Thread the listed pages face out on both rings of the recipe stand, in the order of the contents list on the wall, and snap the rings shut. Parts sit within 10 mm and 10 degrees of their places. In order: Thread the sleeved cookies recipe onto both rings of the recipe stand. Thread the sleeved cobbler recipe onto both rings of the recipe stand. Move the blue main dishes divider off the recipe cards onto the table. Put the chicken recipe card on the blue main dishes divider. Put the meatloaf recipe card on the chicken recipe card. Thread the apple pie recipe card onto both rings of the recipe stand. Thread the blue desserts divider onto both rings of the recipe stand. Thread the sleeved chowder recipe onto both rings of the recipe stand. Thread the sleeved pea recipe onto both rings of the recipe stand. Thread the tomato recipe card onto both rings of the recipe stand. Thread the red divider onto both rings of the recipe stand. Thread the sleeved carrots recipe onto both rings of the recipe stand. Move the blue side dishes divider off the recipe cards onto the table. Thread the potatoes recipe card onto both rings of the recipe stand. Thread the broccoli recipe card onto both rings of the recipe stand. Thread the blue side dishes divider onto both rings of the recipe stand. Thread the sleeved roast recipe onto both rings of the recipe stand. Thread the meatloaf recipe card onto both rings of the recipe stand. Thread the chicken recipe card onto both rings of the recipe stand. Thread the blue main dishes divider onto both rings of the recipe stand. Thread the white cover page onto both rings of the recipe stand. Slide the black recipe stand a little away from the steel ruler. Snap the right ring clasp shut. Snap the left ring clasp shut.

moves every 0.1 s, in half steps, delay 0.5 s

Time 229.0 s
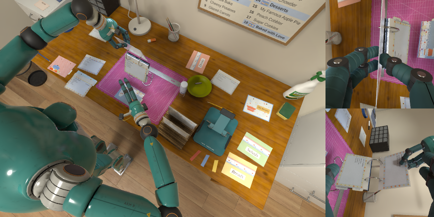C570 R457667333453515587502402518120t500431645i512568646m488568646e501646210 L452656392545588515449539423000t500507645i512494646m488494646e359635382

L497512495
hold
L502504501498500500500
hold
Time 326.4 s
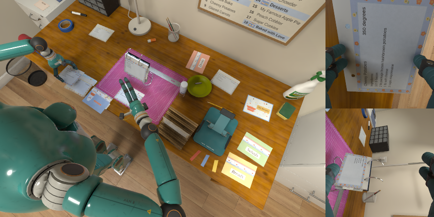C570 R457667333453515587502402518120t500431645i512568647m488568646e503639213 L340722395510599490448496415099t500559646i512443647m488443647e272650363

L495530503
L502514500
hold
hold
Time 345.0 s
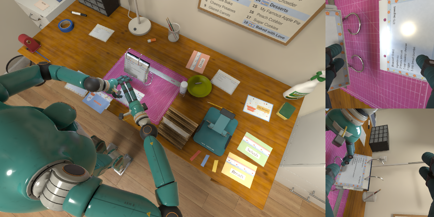C570 R457668333454515587502402518120t500431645i512568647m488568646e501646210 L439717363540585533448551432108t500564646i512438647m488438647e344678369

L505532497486496512500
L502520500
L500508500
hold
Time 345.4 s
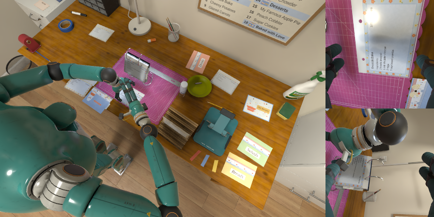C570 R457668333454515587502402518120t500431645i512568647m488568646e501646210 L441722359508599509443512419108t500564646i512438647m488438647e361674365

L500500500500500500500
hold
L500502502
L501512504
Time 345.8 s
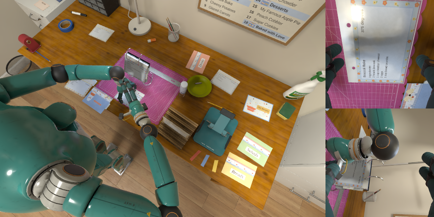C570 R457668333454515587502402518120t500431645i512568647m488568646e501646210 L442727358500600500445500417108t500564646i512438647m488438647e367673362

L501526506502498500500
L501532504
L500530502
L498520500
L498512500
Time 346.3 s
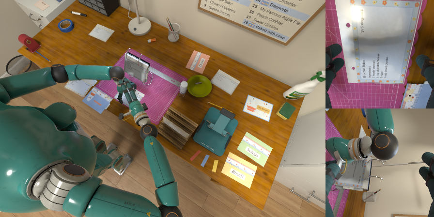C570 R457668333454515587502402518120t500431645i512568647m488568646e501646210 L442727358500600500445500417108t500564646i512438647m488438647e367673362

hold
L498506500
hold
hold
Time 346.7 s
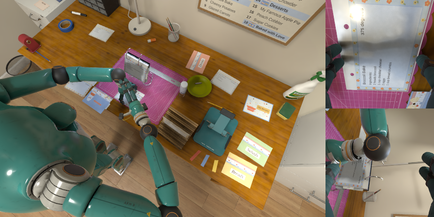C570 R457668333454515587502402518120t500431645i512568647m488568646e501646210 L442733359500600501445501416108t500564646i512438647m488438647e367675360

Lt500500499
hold
L499504502t500495500i500504500m500504500
Lt500487501i500512500m500512500
L499502502i500512500
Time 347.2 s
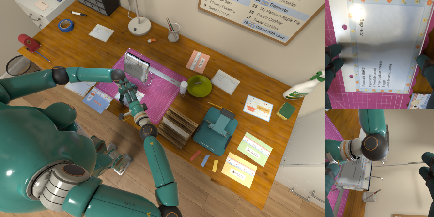C570 R457668333454515587502402518120t500431645i512568647m488568646e501646210 L442734359500600501445501416109t500564645i512437647m488437647e367675360

Lt500496501i500501500m500513500
L499502502500498498500t500501500m500513500
Lt500499501i500503501m500503501
Lt500494502i500507501m500504501
Lt500489502i500510501m500506501
Lt500489502
Li500507500
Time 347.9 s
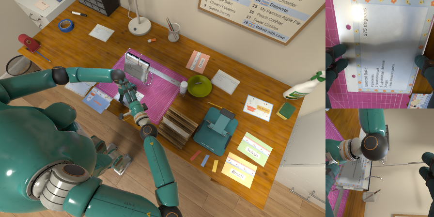C570 R457668333454515587502402518120t500431645i512568647m488568646e501646210 L442734359500600501445501416099t500561645i512444646m488445646e367675360

hold
hold
L500500500t500490501i500506501m500506501
L500498500t500494501i500501501m500501501
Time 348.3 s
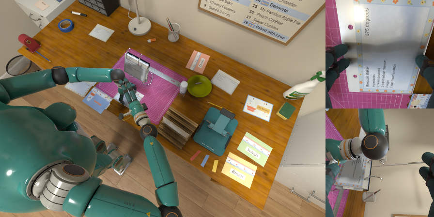C570 R457668333454515587502402518120t500431645i512568647m488568646e501646210 L442734359501600501446501416098t500562646i512446647m488446647e366676360

L500494500t500498500i500496500m500496500
L498492499500500500500t500500499i500494500m500494500
L497494497t500502499
L497500495
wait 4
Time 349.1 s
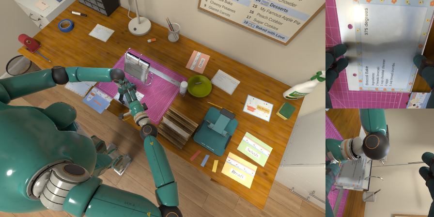C570 R457668333454515587502402518120t500431645i512568647m488568646e501646210 L442733359501600501446501416099t500560646i512443647m488443647e366675361

L500504500500500502500
L500508500
L500508500
L500506500
L500506500i500500499
hold
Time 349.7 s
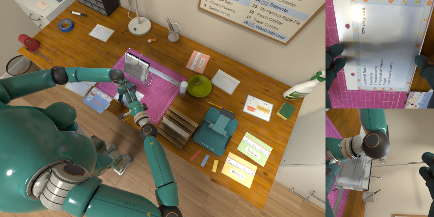C570 R457668333454515587502402518120t500431645i512568647m488568646e501646210 L441733358501600501446501416104t500561645i512440647m488440647e366676361

hold
Lt500499501
Lm500500499
hold
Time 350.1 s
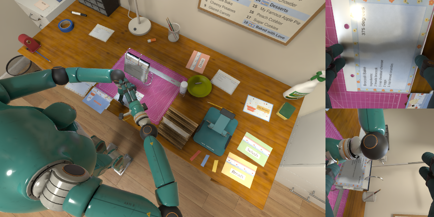C570 R457668333454515587502402518120t500431645i512568647m488568646e501646210 L441734358500600501446501416104t500561645i512440647m488440647e366676360

L500502500t500491500i500510500m500508500
Lt500488500i500513500m500513500
Li500513501m500513501
Lt500499501i500503501m500503501
Lt500495501i500505501m500505501
Lt500491502i500508501m500508501
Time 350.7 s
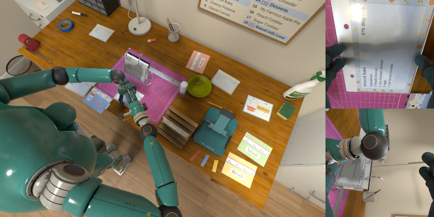C570 R457668333454515587502402518120t500431645i512568647m488568646e501646210 L441734358500600501446501416104t500562646i512440646m488440646e366676360

Lt500490501
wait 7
L500496500
L500490500
L500480500
L496476501
L479468507
L458466515498500500500
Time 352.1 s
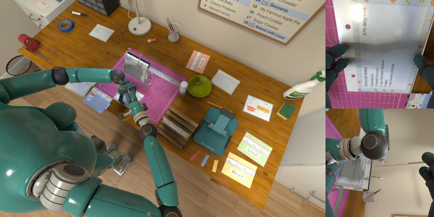C570 R457668333454515587502402518120t500431645i512568647m488568646e501646210 L441734358500600501446501416099t500560645i512444646m488444646e366676360

L423476530494498501500
L395488540490494502500
L381492545484492500500
L380490547481490499500
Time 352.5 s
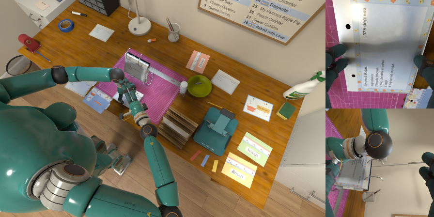C570 R457668333454515587502402518120t500431645i512568647m488568646e501646210 L441730358500600501446501416098t500560645i512444646m488444646e366675361

L378490548481490499500
L378490546483490496500
L378492546485492491500
L377494544491494490500e368480493
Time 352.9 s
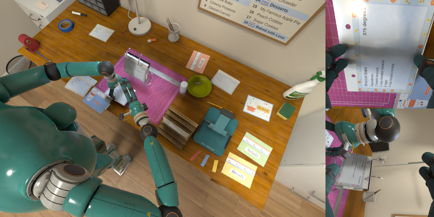C570 R457668333454515587502402518120t500431645i512568647m488568646e501646210 L426725364500600498448498415099t500560645i512444646m488444646e352676368

L377498544498498490500
L377500544502502491500
L377504542505504495500
L381506543510506499500
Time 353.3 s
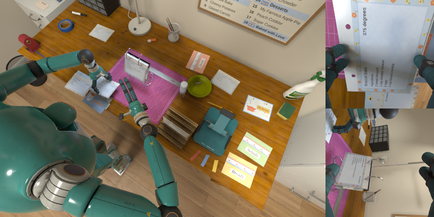C570 R457668333454515587502402518120t500431645i512568647m488568646e501646210 L400722374503599485454488412099t500560645i512444646m488444646e325678371

L381508543516508504500
L381510543517510508500
L379510544515510511500
L381508543514510513500
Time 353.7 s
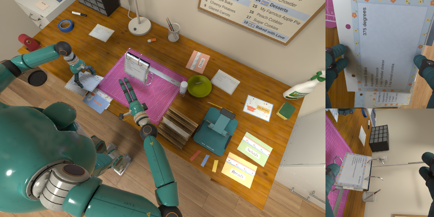C570 R457668333454515587502402518120t500431645i512568647m488568646e501646210 L373722384511598482454489412099t500560645i512444646m488444646e297672368

L381506543511508512500
L389508541508504508500
L415526532505502505500
L449542519
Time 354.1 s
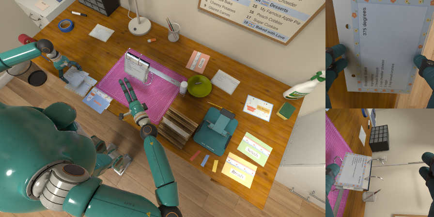C570 R457668333454515587502402518120t500431645i512568647m488568646e501646210 L348723393508599491449496414099t500560645i512444646m488444646e278662362

L477542508
L495528503
L500516500
hold
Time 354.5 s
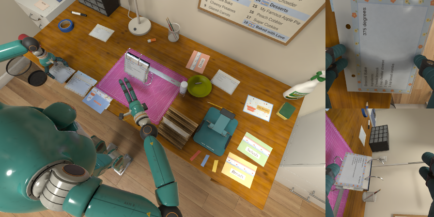C570 R457668333454515587502402518120t500431645i512568647m488568646e501646210 L322725403501600499445499417099t500560645i512444646m488444646e266652356

hold
hold
L502498500t500491501i500507501m500507501
L500496500t500495501i500503501m500503501
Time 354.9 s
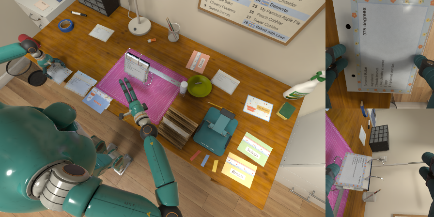C570 R457668333454515587502402518120t500431645i512568647m488568646e501646210 L315732406500600500444500417099t500560645i512444646m488444646e265654354

L500492500t500500501i500498500m500498500
L500488500t500502500i500496500m500496500
L500482500
L500478500
L500486500
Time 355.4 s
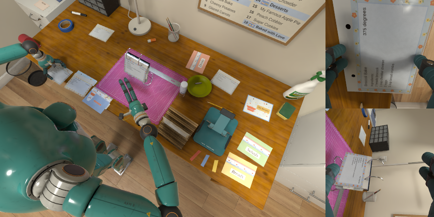C570 R457668333454515587502402518120t500431645i512568647m488568646e501646210 L315733406500600500444500417099t500560645i512444646m488444646e266654354

hold
hold
L500500500
hold
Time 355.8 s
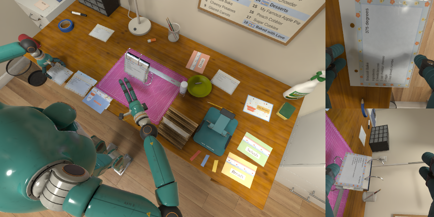C570 R457668333454515587502402518120t500431645i512568647m488568646e501646210 L315730406500600500444500417103t500561646i512441647m488441647e265653354

R498500509500504500500 L497496497503500497500t500493500i500505500m500505500
R494498524500510500500 L493488489507502494500
R487496547502522501500 L485482481513502486500i500505500m500505500
R482496573505534503500 L481482476522504480500i500505500m500505500e447460437
R477494597507544504500 L478490473528506474500i500505500m500505500e442488410
R474494616505552505500 L475498473534506471500t500499500i500505500m500505500e446516386
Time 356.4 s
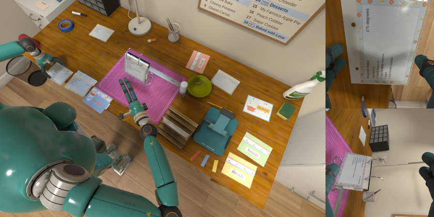C570 R457668333454515587502402518120t500431645i512568647m488568646e501646210 L315729406500600500444500417104t500561646i512440647m488440647e265651354

R472492623499554502500 L469504477535506468500t500498500i500505500m500505500
R467496620487554497500 L467510477535506468500t500497500i500505500m500505500
R467494612480554493500e434524701 L469510477537506468500t500496500i500505500m500505500
R466494602477554489500e413506692 L471510476537506468500t500496500i500505500m500505500
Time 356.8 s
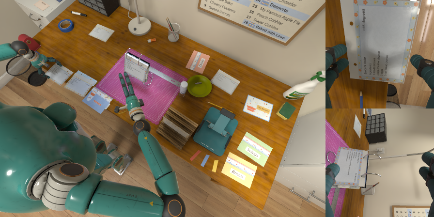C570 R455667343468513594506401516120t500431645i512568647m488568646e503647221 L313725402509599510443513419092t500555646i512446647m488446647e257645346

R469494595479552489500e397498671 L471508476535506468500t500496500i500505500m500505500
R474496591483548492500e390492642 L470508481532504473500t500496500i500505500m500505500e514552403
R482500589486544495500e393486612 L473510484531504476500t500496500i500505500m500505500e541594396
R503506582493530496500e419486572 L477510483534506473500t500496500i500505500m500505500
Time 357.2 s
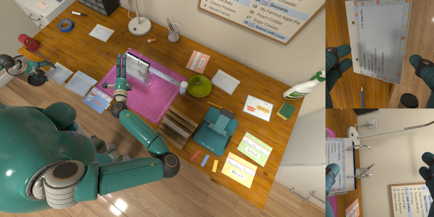C570 R451666368504513599512402513120t500431645i512568647m488568646e500659257 L308726398532589532446545429084t500553646i512452646m488452647e247649322

R523514573498516499500e454490537 L479512483536508470500t500496500i500505500m500505500
R535516547498506500500 L484518486538508470500t500495500i500505500m500505500
R530508521 L489522490537508468500t500495500i500505500m500505500
R518504506 L495528495538506470500t500495500i500505500m500505500
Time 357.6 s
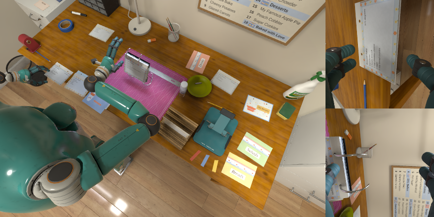C570 R445665389541526588512403522120t500431645i512568647m488568646e480659293 L301727393551569551457572445074t500548646i512457646m488457647e246657300

R504502499 L500532502536506470500t500495500i500505500m500505500
R488496486 L511532510532506473500t500495500i500505500m500505500
R478490473 L520528520526504479500t500495500i500505500m500505500
R488486454 L529516526515502488500t500495500i500505500m500505500
